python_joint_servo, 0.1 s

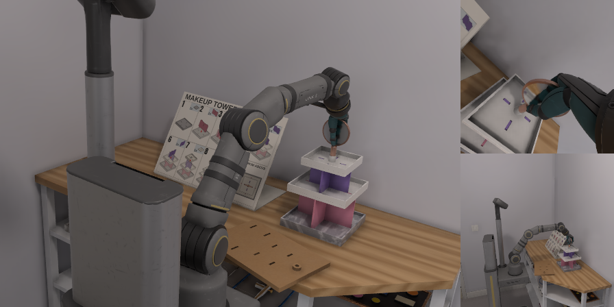R joints -6 27 -23 58 21 60 -16, 612 -46 258, 1 1 -100, 100 2 1, 4, tips 13 28 104, 18 45 105, 3 45 105. Torso joints 457. Base. Camera -726 -580 736, 78 51 -36, 57 -82 6
arm.servo_j([-0.106, 0.473, -0.403, 1.016, 0.366, 1.056, -0.288])
arm.gripper.move(0.004)
arm.move_thumb(0.013, 0.028, 0.104)
arm.move_index(0.018, 0.045, 0.105)
arm.move_middle(0.003, 0.045, 0.105)
torso.move(0.457)
base.move(0.000, 0.000, 0.000)

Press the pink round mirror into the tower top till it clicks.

arm.servo_j([-0.108, 0.469, -0.403, 1.019, 0.364, 1.052, -0.287])
arm.gripper.move(0.000)
arm.move_thumb(0.014, 0.043, 0.099)
arm.move_index(0.017, 0.036, 0.101)
arm.move_middle(0.003, 0.040, 0.102)
